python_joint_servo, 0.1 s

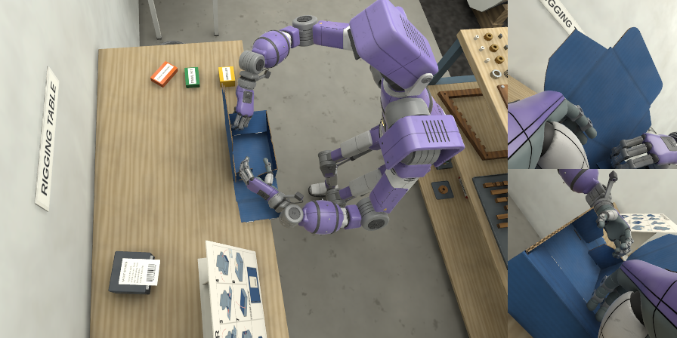R joints 77 43 -51 98 84 -60 -62, 550 -97 920, 41 9 -91, -6 100 7, 48, tips 15 11 124, 21 77 126, 4 71 126, -13 71 122. L joints 32 20 -3 96 109 -51 -9, 501 85 943, -1 -99 -10, -96 4 -29, 51, tips 21 -17 125, 21 -83 125, 4 -83 125, -8 -86 122. Torso joints 423. Base. Camera 647 596 2108, -10 -38 -92, -99 12 6
right.servo_j([1.348, 0.756, -0.889, 1.719, 1.461, -1.048, -1.077])
right.gripper.move(0.048)
right.move_thumb(0.015, 0.011, 0.124)
right.move_index(0.021, 0.077, 0.126)
right.move_middle(0.004, 0.071, 0.126)
right.move_ring(-0.013, 0.071, 0.122)
left.servo_j([0.553, 0.350, -0.047, 1.677, 1.907, -0.881, -0.155])
left.gripper.move(0.051)
left.move_thumb(0.021, -0.017, 0.125)
left.move_index(0.021, -0.083, 0.125)
left.move_middle(0.004, -0.083, 0.125)
left.move_ring(-0.008, -0.086, 0.122)
torso.move(0.423)
base.move(0.000, 0.000, 0.000)

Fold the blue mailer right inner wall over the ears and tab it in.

right.servo_j([1.343, 0.780, -0.925, 1.765, 1.379, -0.991, -1.044])
right.gripper.move(0.041)
right.move_thumb(0.015, 0.020, 0.124)
right.move_index(0.021, 0.076, 0.125)
right.move_middle(0.004, 0.074, 0.124)
right.move_ring(-0.013, 0.073, 0.122)
left.servo_j([0.547, 0.334, -0.046, 1.647, 1.916, -0.889, -0.170])
left.gripper.move(0.057)
left.move_thumb(0.015, -0.011, 0.124)
left.move_middle(0.005, -0.083, 0.125)
left.move_ring(-0.012, -0.085, 0.122)
